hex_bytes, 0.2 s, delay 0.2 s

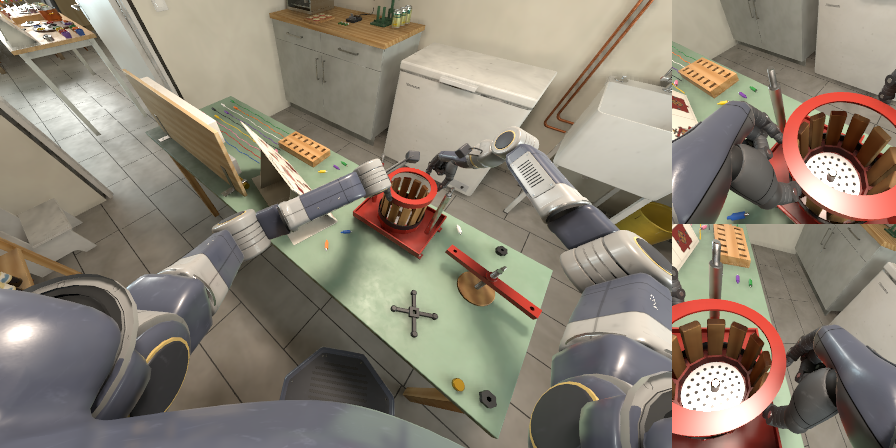R 316 509 538, -23 97 -6, -26 -1 97, 33, tips 15 14 124, 15 80 125, 6 44 74, -10 40 66, -22 39 60. L 158 510 500, 48 87 12, 26 -1 -97, 32, tips 10 -15 124, 13 -80 125, 6 -44 73, -10 -41 64, -22 -39 58. Base. Camera 1470, 0 81 58, 100 0 0

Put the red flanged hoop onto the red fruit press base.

7E580A85E7FC80D800D138008008008008008008008008008008008008008008007D180084E7F97F0803AF6800800800800800800800800800800800800800800800800800800
